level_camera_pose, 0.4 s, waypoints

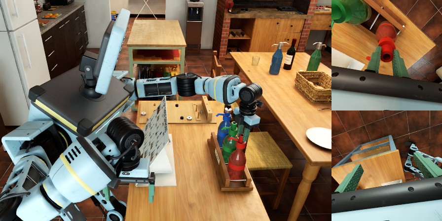R -90 583 521, 0 100 -1, -100 0 3, 110. L 344 675 944, 1 100 -1, 43 -1 -90, 24. Base. Camera 941, 1 50 86, 100 -2 0
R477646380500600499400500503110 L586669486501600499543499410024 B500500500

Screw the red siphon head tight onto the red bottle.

R477646381500600499400500503110 L586671486501600500584499445000
